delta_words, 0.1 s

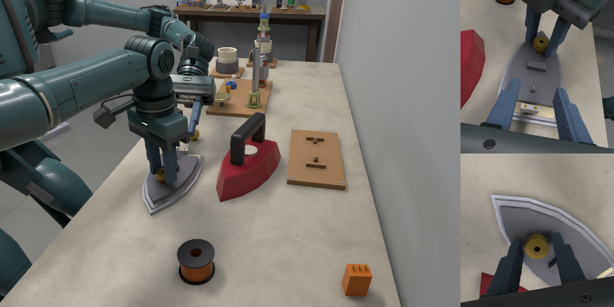R -122 357 530, 0 100 0, -73 0 68, 34. L -104 326 642, -14 57 -81, -98 1 18, 40. Base. Camera 401, 0 51 86, 100 0 0

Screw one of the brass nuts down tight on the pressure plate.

R close 34
